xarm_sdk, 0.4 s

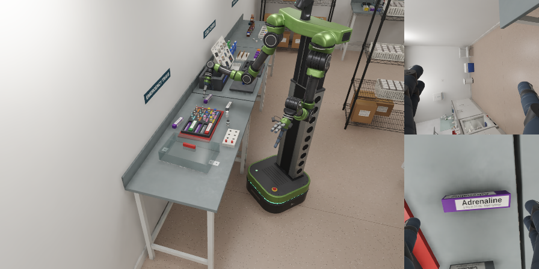R 425 -591 84, 1 1 -100, -80 -60 -1, 126, tips 0 -81 142, 12 79 144, -12 80 143. L 528 429 318, 86 40 -33, -31 -11 -94, 126, tips 0 75 145, 12 -74 147, -12 -74 147. Base. Camera 1481 1421 1364, -35 -71 -61, -89 45 -2
right.set_servo_cartesian([424.7, -590.9, 84.0, -179.4, 0.1, -53.1])
right.set_gripper_position(850)
right.move_thumb(0.0, -80.7, 141.8)
right.move_index(11.5, 79.0, 143.7)
right.move_middle(-11.5, 79.7, 143.4)
left.set_servo_cartesian([528.2, 429.2, 318.0, -109.0, 1.6, -65.7])
left.set_gripper_position(850)
left.move_thumb(0.0, 75.2, 145.4)
left.move_index(11.5, -74.1, 146.5)
left.move_middle(-11.5, -74.1, 146.5)
base.move(0.0, 0.0, 0.0)

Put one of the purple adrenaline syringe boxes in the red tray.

right.set_servo_cartesian([419.2, -597.0, 73.9, -180.0, 0.1, -53.2])
right.move_thumb(0.0, -80.8, 141.8)
right.move_index(11.5, 79.1, 143.6)
right.move_middle(-11.5, 79.8, 143.2)
left.set_servo_cartesian([528.3, 429.4, 317.9, -109.1, 1.5, -65.7])
base.move(-0.1, 0.2, 0.0)
